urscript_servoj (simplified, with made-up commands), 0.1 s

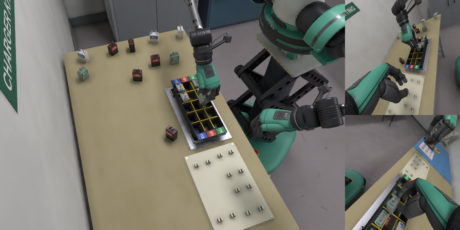R joints 101 17 -93 91 100 -63 -19, 444 95 922, 1 -19 -98, -2 98 -19, 14, tips 14 34 123, 23 63 124, 6 62 124, -11 43 55, -22 42 51. L joints 59 107 -48 115 130 -60 -48, 401 372 1004, 3 -4 -100, -62 78 -5, 13, tips 15 -33 124, 24 -61 126, 6 -61 125, -10 -41 66, -22 -39 60. Torso joints 221. Base. Camera 857 701 1751, -24 -54 -80, -92 40 0
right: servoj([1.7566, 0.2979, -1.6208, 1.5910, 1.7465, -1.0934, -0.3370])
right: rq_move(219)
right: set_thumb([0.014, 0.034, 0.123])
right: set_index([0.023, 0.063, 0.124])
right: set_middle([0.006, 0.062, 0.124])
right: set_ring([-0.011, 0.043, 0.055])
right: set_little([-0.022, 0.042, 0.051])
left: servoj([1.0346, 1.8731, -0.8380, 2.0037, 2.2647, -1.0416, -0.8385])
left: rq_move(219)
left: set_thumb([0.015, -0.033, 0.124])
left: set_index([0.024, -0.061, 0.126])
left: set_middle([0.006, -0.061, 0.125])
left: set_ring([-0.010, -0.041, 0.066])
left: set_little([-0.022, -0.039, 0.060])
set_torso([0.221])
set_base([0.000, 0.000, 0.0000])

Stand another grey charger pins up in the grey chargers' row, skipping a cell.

right: servoj([1.7400, 0.2929, -1.6597, 1.5829, 1.7410, -1.0533, -0.3631])
right: rq_move(245)
right: set_thumb([0.016, 0.041, 0.121])
right: set_index([0.023, 0.060, 0.124])
right: set_middle([0.006, 0.058, 0.123])
right: set_ring([-0.010, 0.043, 0.056])
left: servoj([1.0341, 1.8729, -0.8392, 2.0034, 2.2648, -1.0408, -0.8395])
left: set_ring([-0.010, -0.041, 0.065])
left: set_little([-0.021, -0.039, 0.060])
